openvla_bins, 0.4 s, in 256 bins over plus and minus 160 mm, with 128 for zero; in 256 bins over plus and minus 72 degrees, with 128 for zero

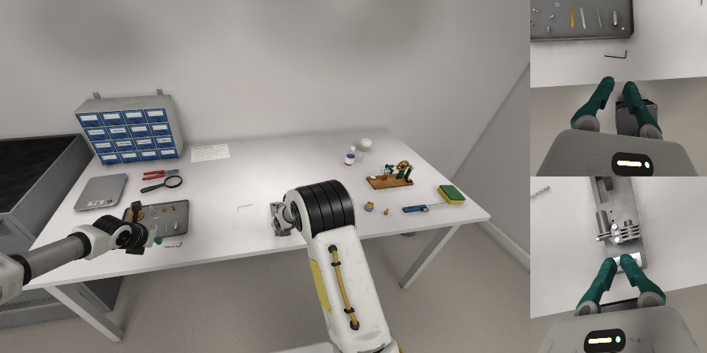R 58 184 876, -6 32 95, 99 -8 9, 5. L -340 194 711, 6 35 94, 99 7 -9, 13. Camera 1494, 0 -77 -64

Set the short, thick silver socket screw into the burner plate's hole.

128 132 132 128 128 128 13 128 128 128 128 128 128 46
